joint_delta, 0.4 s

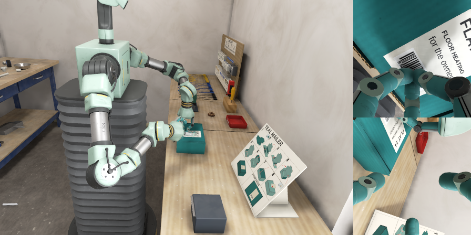R joints 8 45 -40 135 38 -41 50, 406 -67 183, 59 72 -35, 55 -4 84, 70, tips 0 -43 147, 37 21 147, -37 21 147. L joints 70 31 -94 112 -143 101 49, 413 108 93, 0 0 -100, 100 -5 0, 0, tips 0 8 147, 6 -2 147, -5 -3 147. Torso joints 463. Base. Camera 294 -1084 721, 5 91 -42, 100 -3 6

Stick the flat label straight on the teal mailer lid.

R498500501502498499501500t500500500i500500500m500500500 L569586525601553548479575t500538500i534479500m465480499 B500500500
